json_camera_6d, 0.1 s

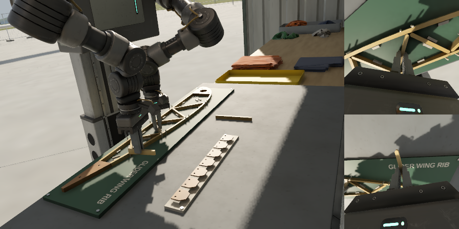R -100 101 907, 13 92 36, -32 38 -87, 7. L -58 47 1197, 13 92 36, -94 23 -25, 7. Base. Camera 498, -13 -92 -36
{"right": {"position": [-0.100, 0.101, 0.907], "rotation": [0.936, 0.000, -0.351, -0.324, 0.382, -0.865], "gripper": 0.007}, "left": {"position": [-0.058, 0.047, 1.197], "rotation": [0.313, 0.310, -0.898, -0.941, 0.231, -0.248], "gripper": 0.007}, "base": [0.000, 0.000, 0.000]}

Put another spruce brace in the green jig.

{"right": {"position": [-0.100, 0.101, 0.907], "rotation": [0.937, 0.000, -0.351, -0.324, 0.382, -0.865], "gripper": 0.000}, "left": {"position": [-0.058, 0.047, 1.197], "rotation": [0.312, 0.305, -0.900, -0.942, 0.225, -0.250], "gripper": 0.022}, "base": [0.000, 0.000, 0.000]}
